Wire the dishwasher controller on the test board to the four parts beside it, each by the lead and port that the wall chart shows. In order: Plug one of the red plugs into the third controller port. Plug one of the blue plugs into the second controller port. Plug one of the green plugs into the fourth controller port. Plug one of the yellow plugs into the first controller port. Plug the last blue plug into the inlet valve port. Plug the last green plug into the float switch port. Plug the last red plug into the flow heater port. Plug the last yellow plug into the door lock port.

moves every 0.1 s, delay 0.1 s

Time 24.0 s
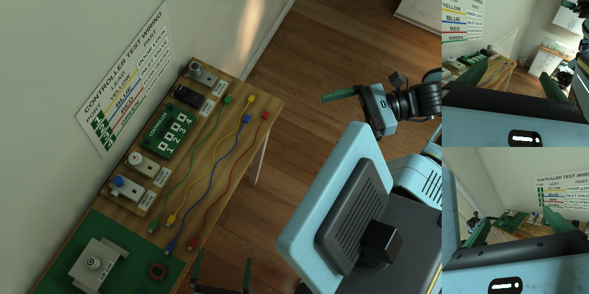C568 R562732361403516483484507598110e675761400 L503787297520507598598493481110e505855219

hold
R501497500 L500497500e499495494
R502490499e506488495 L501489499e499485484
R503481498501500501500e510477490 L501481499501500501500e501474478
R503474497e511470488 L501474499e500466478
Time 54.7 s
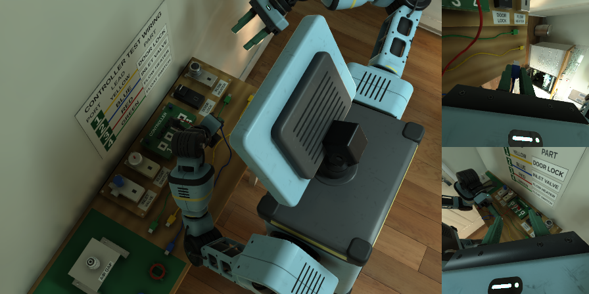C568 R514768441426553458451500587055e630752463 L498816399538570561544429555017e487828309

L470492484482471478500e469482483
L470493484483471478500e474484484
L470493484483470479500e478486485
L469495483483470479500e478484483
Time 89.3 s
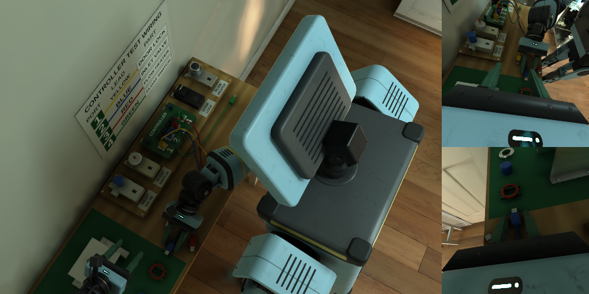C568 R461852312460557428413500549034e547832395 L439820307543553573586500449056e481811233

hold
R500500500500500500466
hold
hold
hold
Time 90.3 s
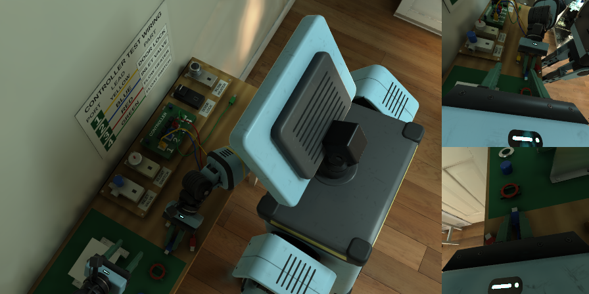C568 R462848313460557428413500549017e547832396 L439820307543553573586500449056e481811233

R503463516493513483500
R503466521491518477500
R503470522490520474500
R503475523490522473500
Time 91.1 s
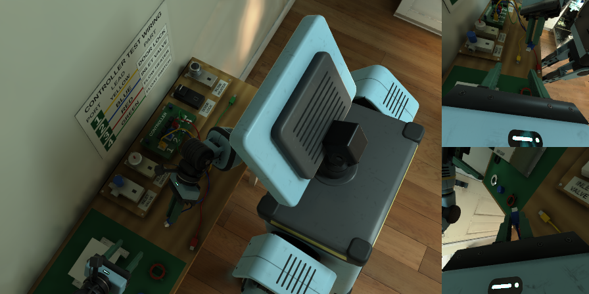C568 R464825331463565434472560575017e544829397 L439820307543553573586500449056e481811233

R497485522490525473500e490490507
R495486523491526474500e489488511
R494487522491527474500e489489509
R493488522490527474500e489487512
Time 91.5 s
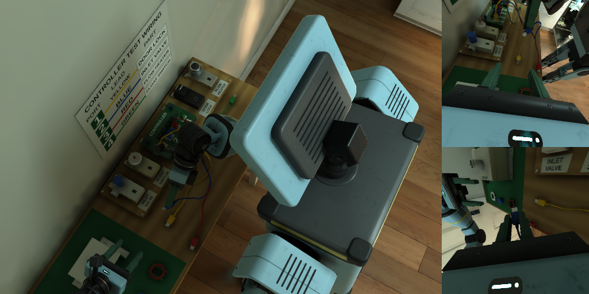C568 R462818342465571439533571563017e539825401 L439820307543553573586500449056e481811233

R493488522490528474500e489486512
R492488524491528475500e489484515
R491490524491528476500e490485512
R489493525491528476500e491485514
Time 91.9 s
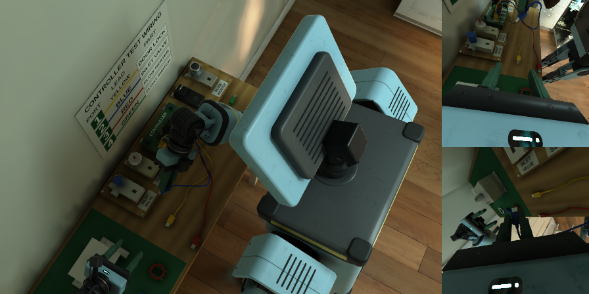C568 R459813350467574442573559534017e535818406 L439820307543553573586500449056e481811233

R487495525492529477500e491486509
R485502525492529477500e493489507
R483508524492530478500e494489508
R482518521493530479500e496493503
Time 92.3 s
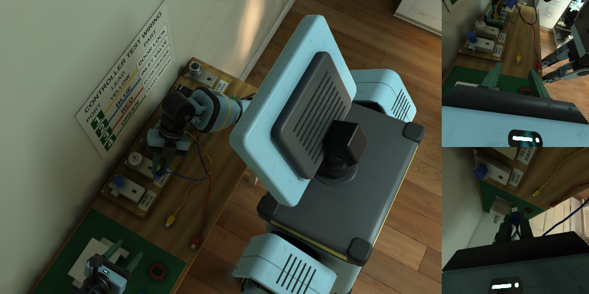C568 R452813362469579447595527486017e532813410 L439820307543553573586500449056e481811233

R480527516493528480500
R478538510494523484500
R475543505496518488500
R472537491498510494500
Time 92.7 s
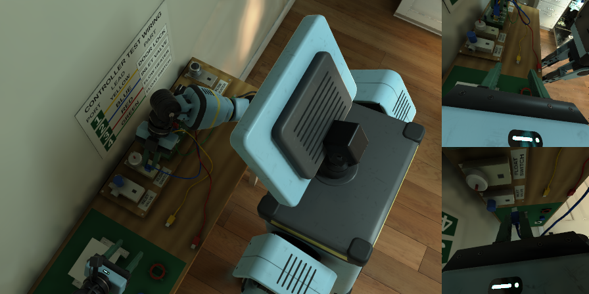C568 R443828367471582450588501452017e530812407 L439820307543553573586500449056e481811233

R470525477e483482483
R475513474e483479484
R482504479501500501500e487481487
R491499487e493488493
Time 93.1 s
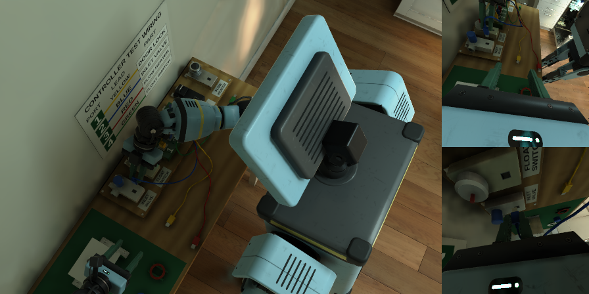C568 R433835359472582450586499450017e523804400 L439820307543553573586500449056e481811233

hold
R500500500
hold
hold
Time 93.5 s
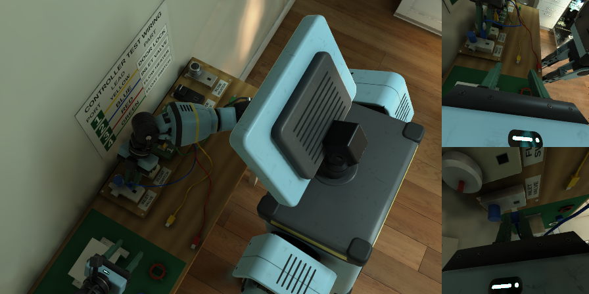C568 R432835357471582450586500450017e523803399 L439820307543553573586500449056e481811233

R501501498
R503503498
R504505498
R503505499
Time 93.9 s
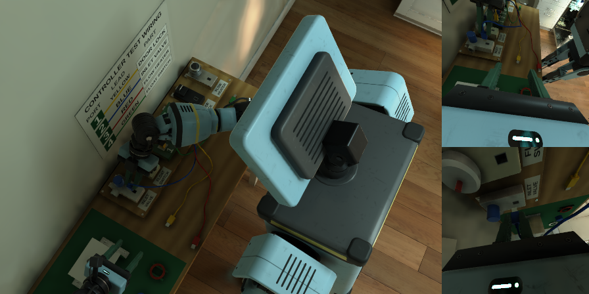C568 R433836356471582451586500450017e524804399 L439820307543553573586500449056e481811233

R502505499
R501505499
R500505500
R500506500
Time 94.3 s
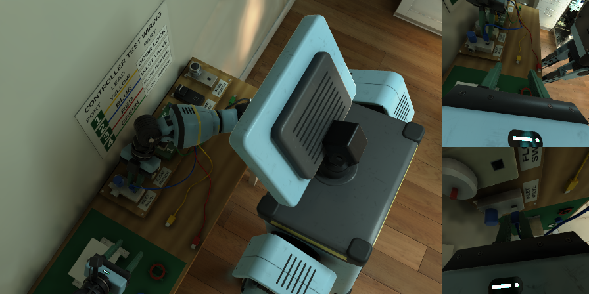C568 R433839356471582451586500450017e524805399 L439820307543553573586500449056e481811233

R500506500
R500505500
R500505500
hold
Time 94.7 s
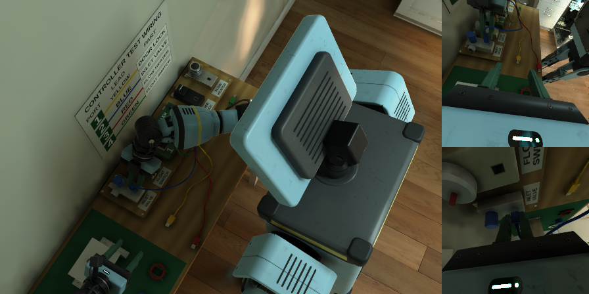C568 R433840356471582450587500450017e524806399 L439820307543553573586500449056e481811233

hold
hold
R500509500
R500514500
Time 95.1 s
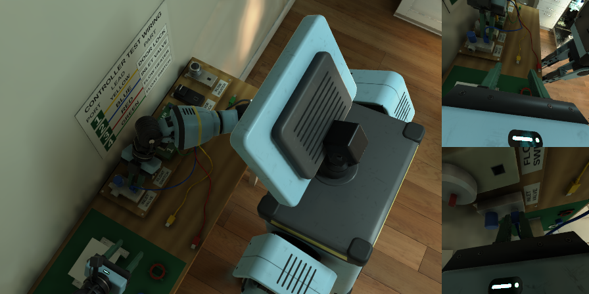C568 R433841356471582450587500450017e525806399 L439820307543553573586500449056e481811233

R500514500
R499515500
R499512500
hold
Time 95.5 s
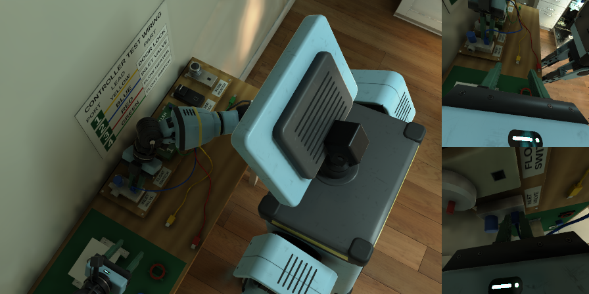C568 R433842356470581449587501450017e525806399 L440820307543553573586500449056e481811233

hold
R500507501
R500502501
R500500501
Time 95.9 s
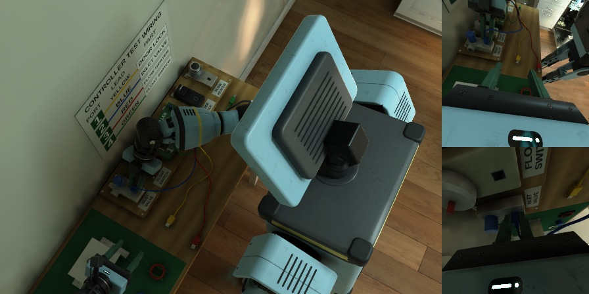C568 R433842356471581450587500450017e525807399 L439820307543553573586500449056e481811233

R500499501
hold
hold
hold
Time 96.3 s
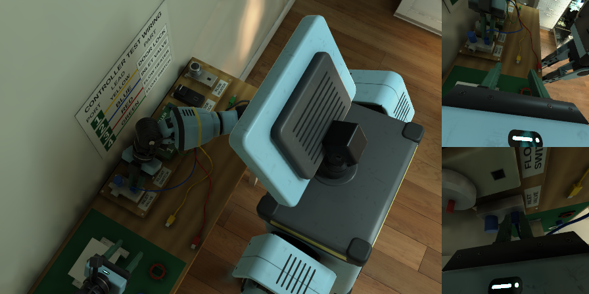C568 R433842356471582450587500450017e525806399 L439820307543553573586500449056e481811232

hold
R500500501500501500510
R500500501500501500517
hold
hold
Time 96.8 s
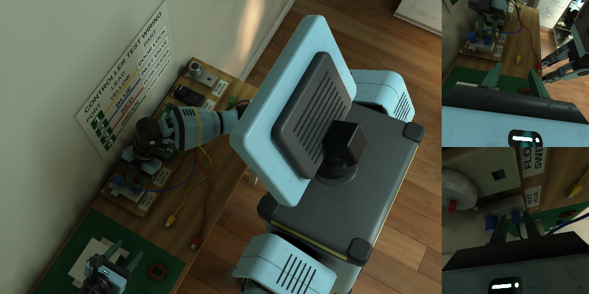C568 R433842356471582451586500449034e525807399 L439820307543553573586500449056e481811233

hold
R501498501
R505486507
R510471513500499500500
R517457515
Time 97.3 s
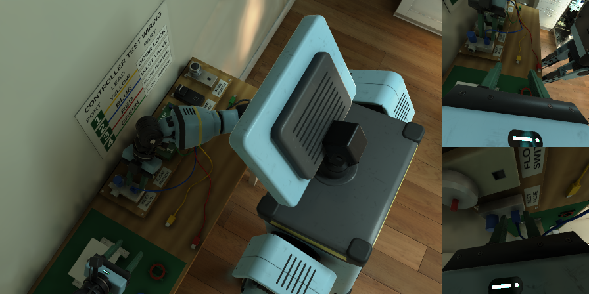C568 R435838358471582451586500449034e526807403 L439820307543553573586500449056e481811233

R524450514500497502504 L501500502
R530450507502489507500 L506500512
R534454501504481512500e508504519 L513499524
R536461504506476516503e511505520 L520499537
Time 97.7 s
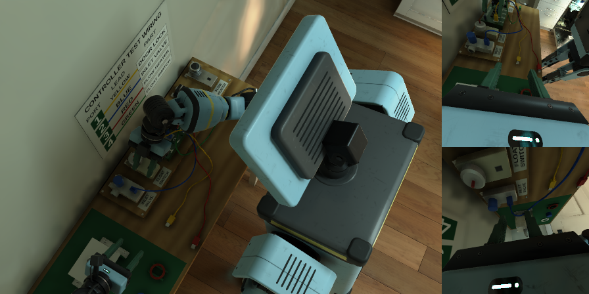C568 R447815362469580449592511462038e529808412 L442820312543553573586500449056e481813234

R537468511507473519505 L525499547499499500500
R535474517507472521500 L527498553
R533480521507471521500 L528498555
R531482523507471522500 L529498556e494515531
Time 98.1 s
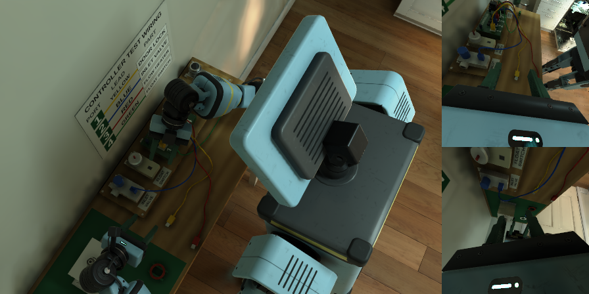C568 R463803369467577445591541503043e536810424 L453819334542554573586500450056e480818242

R529483524508471524505 L529497556e494515535
R528484523508472524500 L529498555499499500500e493513537
R528484522508472524500 L529498555e493511539
R528484522509472525500 L529498556e495510543
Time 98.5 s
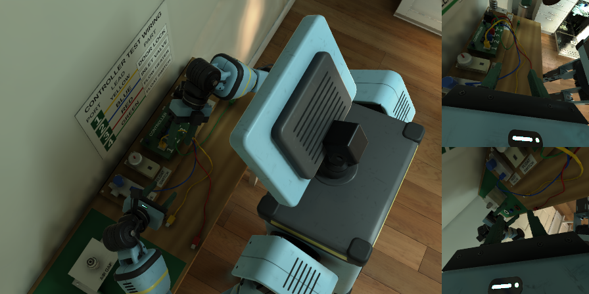C568 R475796379464572440562566542048e545811436 L466818358542555572587499450056e477823258

R527484522509473526504 L529497556500499501500e496508546
R526485522509474526500 L529498555499499501500e498506547
R527486522510474526500 L529499555e500504548
R527484522510475527500 L529498555e502502550
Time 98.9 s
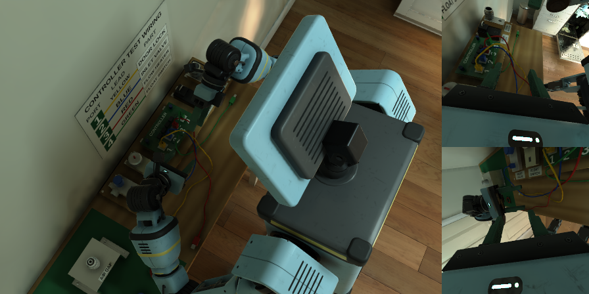C568 R485790388462567436519573566052e555811445 L477817378541556572587500451056e476826279

R527484523510475527503 L529498555e504500550
R528484523510476527500 L529499555499499501500e507497551
R529483523511477528500 L529498556e509494551
R530484524511478527500 L529501556e512493549
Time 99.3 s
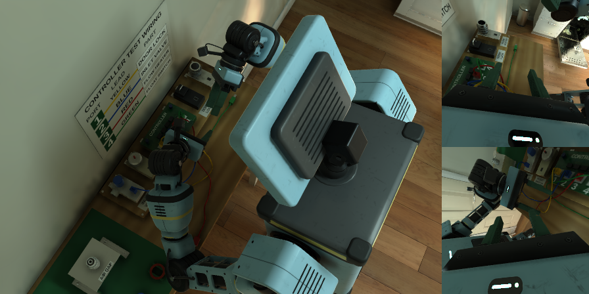C568 R497783397460561432465558573055e566811451 L490816402540557572587500451056e478825301

R531483526510478527500e530494517 L528507555e516493546
R533481528510479527500e533492517 L526516552499499500500e520495541
R535480529510481526500e535490517 L525527548
R536481529509484523500e535489515 L521536541
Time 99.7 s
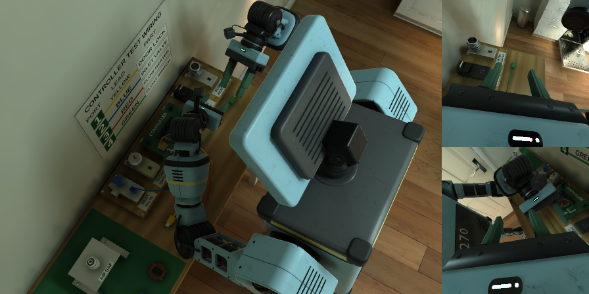C568 R513775411458555428423520561055e580808458 L504822428540558571587500451056e487823319

R534481528507487519500e535487514 L516539533
R529484524505492511500e532485512 L512534523
R521488518502496505500e523488508 L508526515
R511493509 L503514508
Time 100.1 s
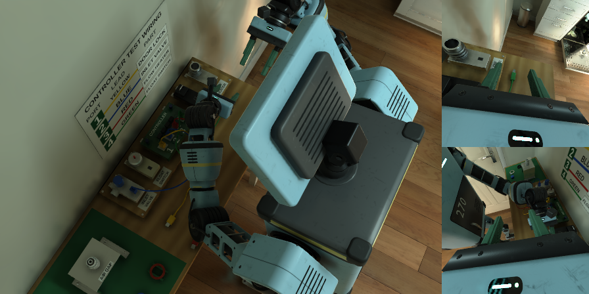C568 R525769420457553427414500551055e593803462 L510834438540558572588500452056e494823325

hold
hold
hold
hold
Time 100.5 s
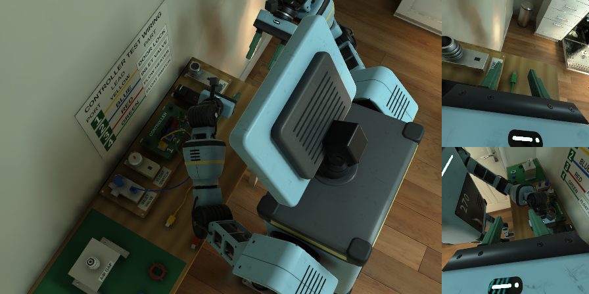C568 R526768422457553427414500551055e593803463 L510836440539557572588500452056e494823326

hold
L502508501500501500482
R500500500 L504517502500502500474
L506524502500502500500
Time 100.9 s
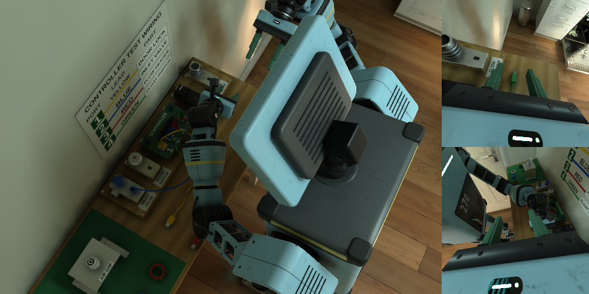C568 R526768422457553427414500551055e593803463 L511840440541557571587500451034e495824326

L506526502
L504526502500501500500
L502523501
L501518500
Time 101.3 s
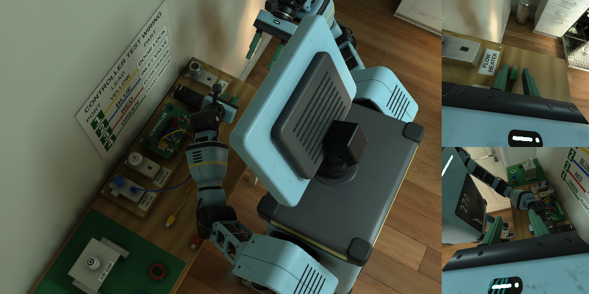C568 R527768422457553427414500551055e594803463 L513851441542557571586500449030e498825326

L500513500
L500506500
hold
hold
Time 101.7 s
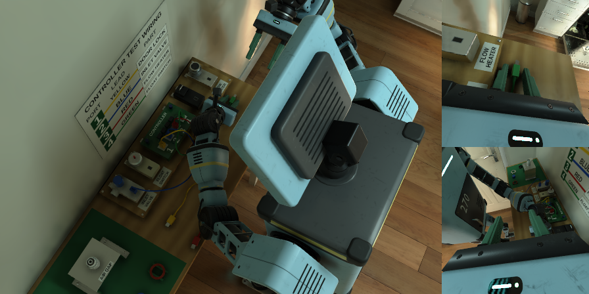C568 R527768422457553427414500551055e594803463 L513854441542557571586500449030e499826325

L500500500500500500470
hold
hold
hold
hold
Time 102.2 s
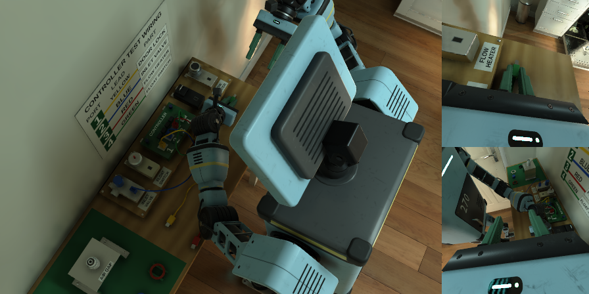C568 R526768422457553427414500551055e594803463 L513854441542557571586500449013e499826325

hold
L499487498
L497472494
L493459486500500501500
L490453478500501503500e482498487
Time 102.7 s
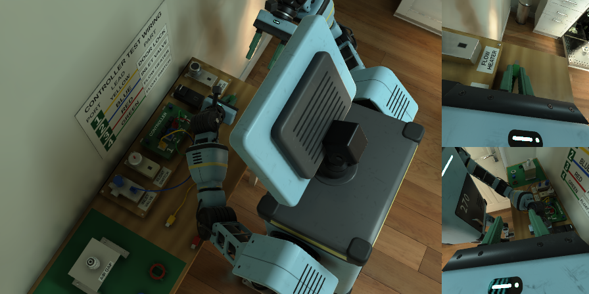C568 R527768422457553427414500551055e594803463 L512846439541557571586500449013e495825323

L486455471501504512500e477495484
L483460467502507522500e470490483
L481468466501509529500e467484483
L479475466500511532500e467480485
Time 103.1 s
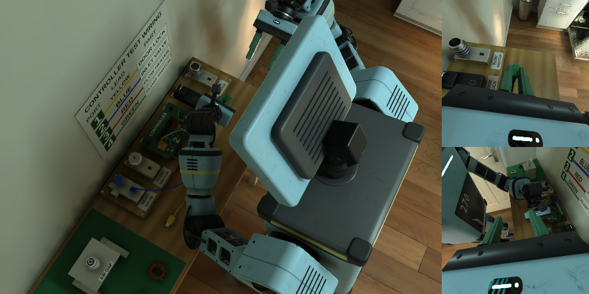C568 R526768422457553427414500551055e594803463 L506828426532564570580521444013e483822316

L477481467498513534500
L476488467496514534500
L475492468494515533500
L474494468492516533500
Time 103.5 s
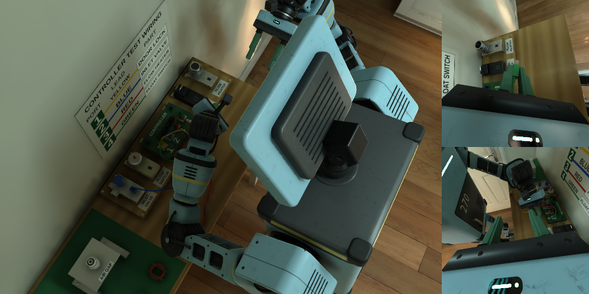C568 R526768422457553427414500551055e594803463 L494821410507578563545554429013e470811310

L473497468490517533500
L472499469489517531500
L472500468487517530500
L472500467485517529500e484474487
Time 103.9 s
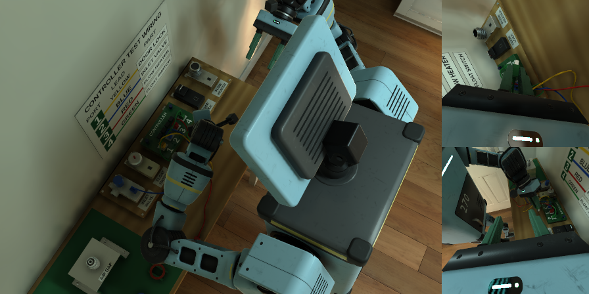C568 R526768422457553427414500551055e594803463 L483820397482584551498552415013e460799303

L471499466483516527500
L470499465482516526500
L468500463481516524500
L466504461481514521500
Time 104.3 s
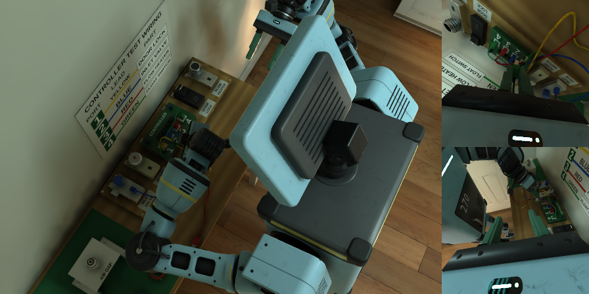C568 R527768422457553427414500551055e594803463 L469820381460584537461521410013e454787295

L463515465485510515500
L461528473491506509500
L463537489496503504500
L467536504
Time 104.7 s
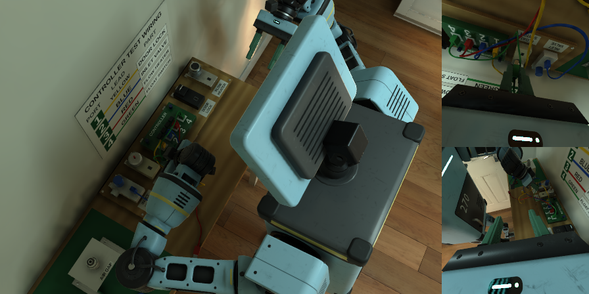C568 R526768421457553427414500551055e594803463 L453830370450582529450500414013e452786283

L472524512500500500500
L478510513
L488501508
L496499503
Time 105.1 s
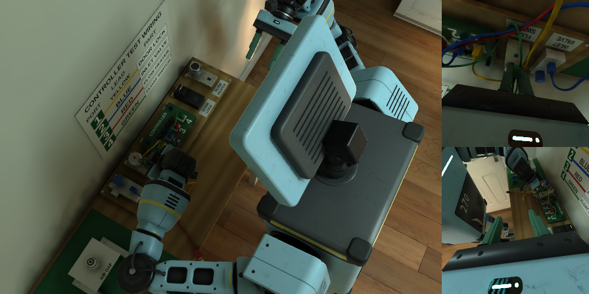C568 R526768422457553427414500551055e594802463 L444837375451582529449500414013e452788284

hold
hold
hold
hold
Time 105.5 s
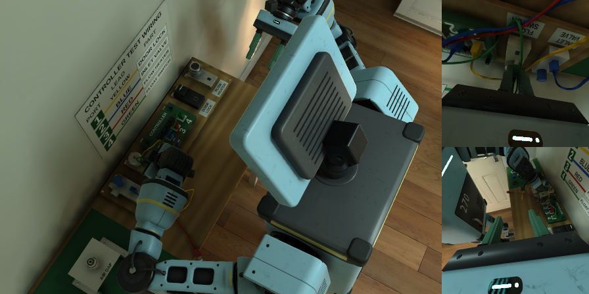C568 R526768422457553427414500551055e594803463 L444836375450582529449500414013e452788284

L500491500
L499481500
L497476502
L496478503
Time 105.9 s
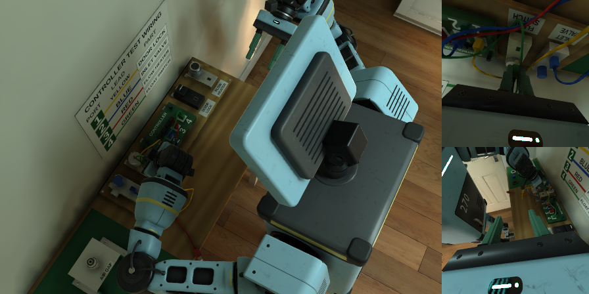C568 R527768422457553427414500551055e594802463 L444830375450582529449500414013e451784284

L494479504
L493482504
L495489503
hold
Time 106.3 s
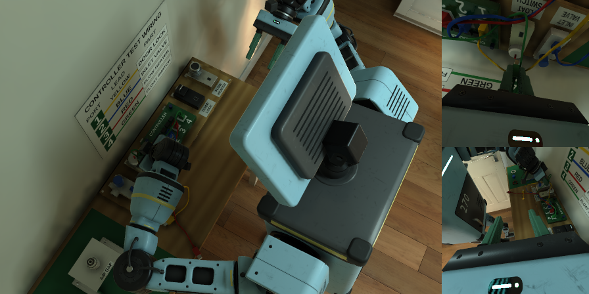C568 R526768422457553427414500551055e594803463 L441823377450582529450500414013e451780286

hold
hold
hold
hold
